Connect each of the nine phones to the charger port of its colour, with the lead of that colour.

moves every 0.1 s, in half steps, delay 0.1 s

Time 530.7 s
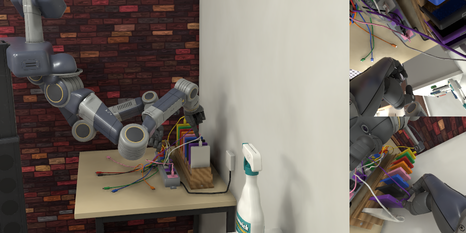C515 R520631688532595505493497600000t515538624i516555626m506545563r490543556l478542551e465612604 L485633672522494403513401508010t517471606i517435608m506457574r490459566l478461559e404635714

hold
hold
R497496501 L496498503
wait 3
R497502501503498504500
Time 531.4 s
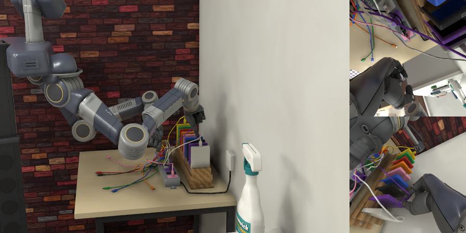C515 R520631688532595505493497600000t515538624i516555626m506545563r490543556l478542551e465612604 L485633672522495403512401508010t517471606i517435608m506457574r490459566l478461559e404635714

R498506499506498510500
R498508499507500512500
R498508499506500510500
R497504501
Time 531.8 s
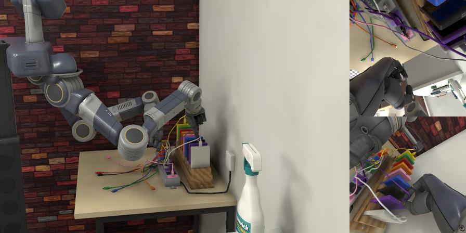C515 R520633688525596509492493599000t515538624i516555626m506545563r490543556l478542551e465613605 L485633672522495403512401508010t517471606i517435608m506457574r490459566l478461559e404635714

R497500501501500503500
hold
hold
R496500500502498496500t502512496
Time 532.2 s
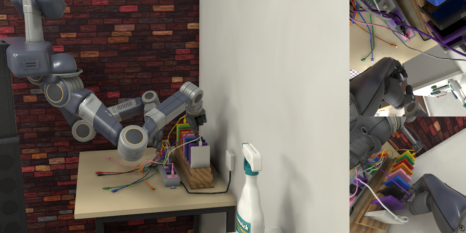C515 R520633688523597510492491599000t515538624i516555626m506545563r490543556l478542551e464614605 L485633672522495403512401508010t517471606i517435608m506457574r490459566l478461559e404635714

R496500500503498495500
R496502500
R497504501
R497504501
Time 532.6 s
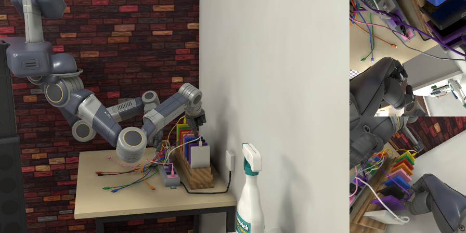C515 R519634688526596512491490599000t515538624i516555626m506545563r490543556l478542551e463615605 L485633672522495403512401508010t517471606i517435608m506457574r490459566l478461559e404635714

R497502501501500503500
R500500500498496513500
R506500501497496525500
R511500501500502533500 L497500501
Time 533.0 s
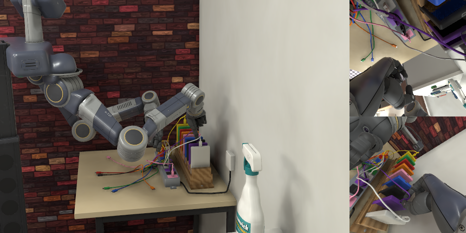C515 R520634688519597512490490599000t515538624i516555626m506545563r490543556l478542551e464614606 L485633672522495403512401508010t517471606i517435608m506457574r490459566l478461559e404635714

R511502501501508531500
R508504502500504524500
R504504502498498513500
R495504502496492494500
